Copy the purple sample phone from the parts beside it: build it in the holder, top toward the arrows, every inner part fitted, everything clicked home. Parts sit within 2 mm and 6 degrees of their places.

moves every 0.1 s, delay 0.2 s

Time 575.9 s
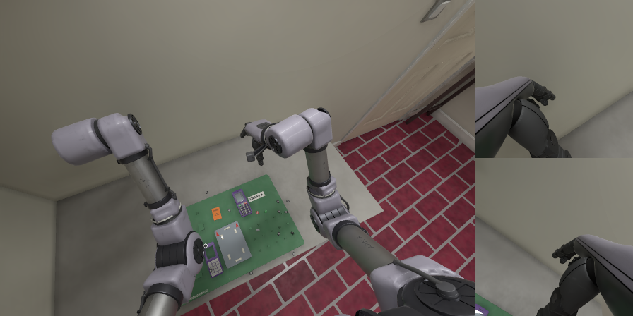C563 R512632327499600500461500592096t515488623i526605624m505606625r484606622l460602603e567642273 L421623322500600500539500408096t515512623i526395624m505394625r484394622l460398603e465625250 E477563

hold
L497509498
L492522496
L482534490
L471539485
L463540481
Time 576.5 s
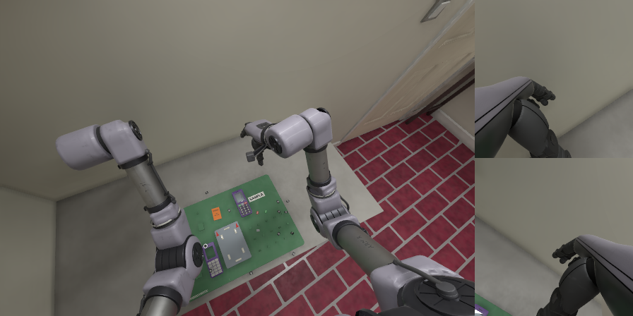C563 R512632327499600499461500592096t515488623i526605624m505606625r484606622l460602603e567642273 L418631320500600500539500408096t515512623i526395624m505394625r484394622l460398603e463630245 E477563

L457542478
L455540476
L452539475
L452537475
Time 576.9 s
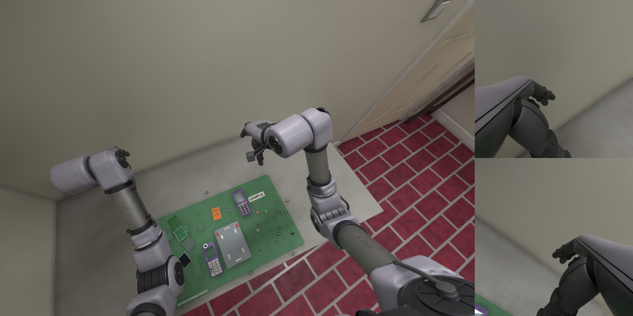C563 R512632327499600499461500592096t515488623i526605624m505606625r484606622l460602603e567642273 L400649311500600500539500408096t515512623i526395624m505394625r484394622l460398603e447640231 E477563

L451537474
L450535474
L450533474
L454530476
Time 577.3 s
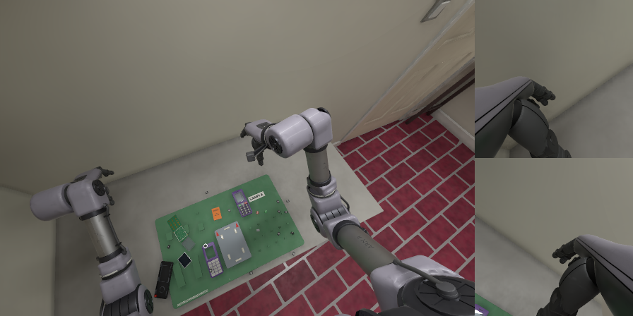C563 R512632327499600499461500592096t515488623i526605624m505606625r484606622l460602603e567642273 L379664301500600500539499408096t515512623i526395624m505394625r484394622l460398603e429643215 E477563

L458526478
L465520482
L472514486
L484507492
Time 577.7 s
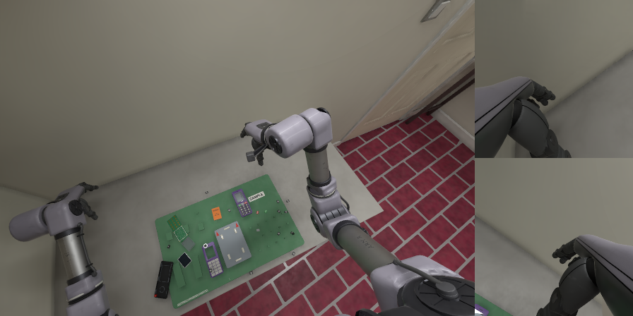C563 R512632327499600499461500592096t515488623i526605624m505606625r484606622l460602603e567642273 L361675292500600500539500408096t515512623i526395624m505394625r484394622l460398603e416641205 E477563

L493503496
hold
hold
R501502500
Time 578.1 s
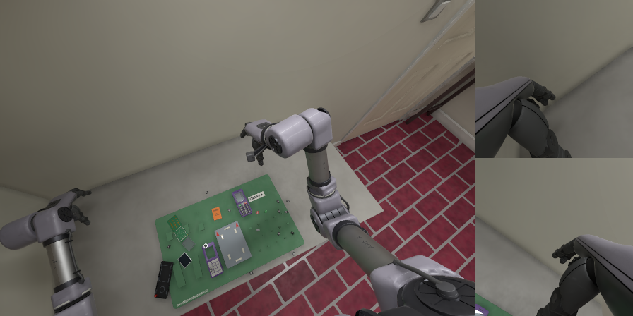C563 R512632327499600500461500592096t515488623i526605624m505606625r484606622l460602603e567642273 L357677289500600500539500408096t515512623i526395624m505394625r484394622l460398603e414639203 E477563

R505511503
R512522507
R523531512
R532535515
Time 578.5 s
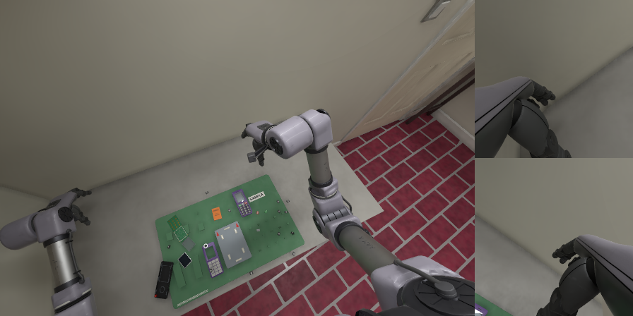C563 R514637329499600499461500592096t515488623i526605624m505606625r484606622l460602603e572643271 L357677289500600500539500408096t515512623i526395624m505394625r484394622l460398603e414640203 E477563

R538538514
R539541510
R535544499
R529546487
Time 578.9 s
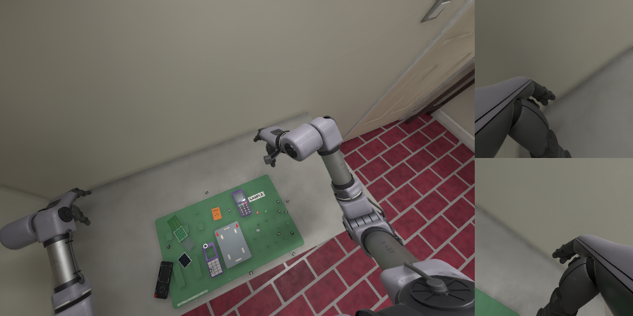C563 R529652334499600499460500592096t515488623i526605624m505606625r484606622l460602603e595639265 L357677289500600500539500408096t515512623i526395624m505394625r484394622l460398603e414640203 E477563

R517544472501501500500
R505538462
R496529459
R492521462
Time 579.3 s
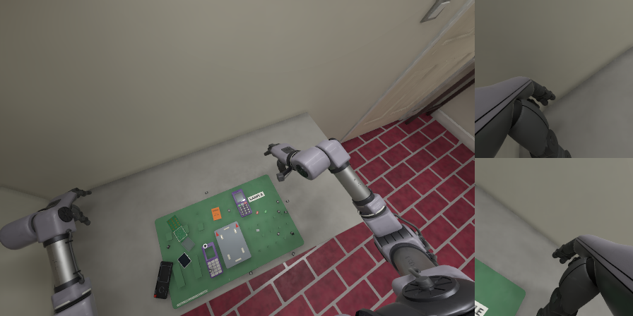C563 R537671324499600500461500592096t515488623i526605624m505606625r484606622l460602603e608638250 L357677289500600500539500408096t515512623i526395624m505394625r484394622l460398603e414640203 E477563

R491513470
R492507477499500499500
R495503488
hold
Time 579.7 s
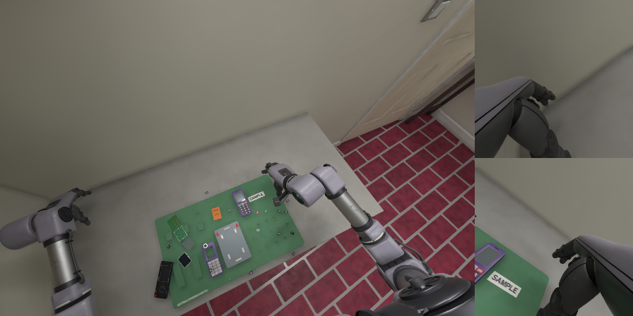C563 R533677310500600500461500592096t515488623i526605624m505606625r484606622l460602603e605642237 L357677289500600500539500408096t515512623i526395624m505394625r484394622l460398603e414640203 E477563

hold
hold
R500499500
R500495500e501494500 L500495500e500495500
R500487500e501486500 L500487500e500487500
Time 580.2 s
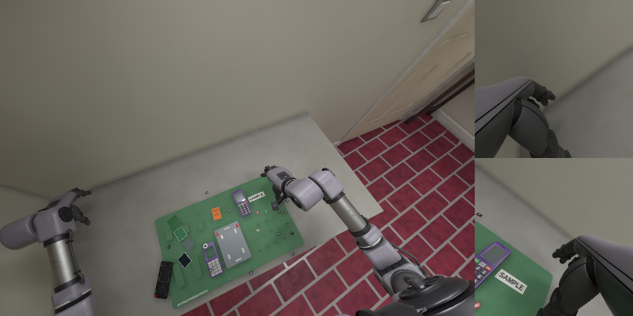C563 R533677309500600500461500592096t515488623i526605624m505606625r484606622l460602603e605643236 L357677289500600500539500408096t515512623i526395624m505394625r484394622l460398603e414640203 E477563

R500479501e501480501 L500479500e500480500
R500475501e501477502 L500474500e499478500
R500473500e502477503 L500474500e499478500
R500476500e501478501 L500476500e499478500
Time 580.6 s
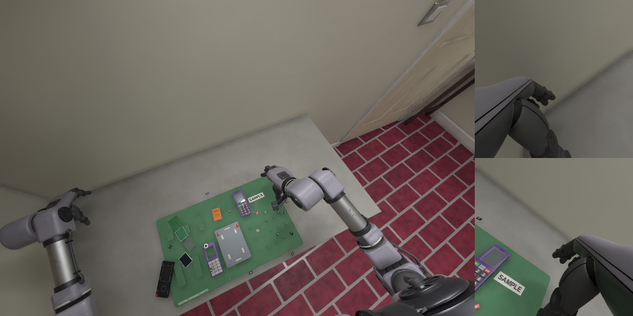C562 R533671309500600500461500592096t515488623i526605624m505606625r484606622l460602603e606636237 L358671288500600500540500408096t515512623i526395624m505394625r484394622l460398603e415633202 E477563

R500481500e499479498 L500481500e500479500
R500489499e498483495 L500488500e502482501
R500496499
hold
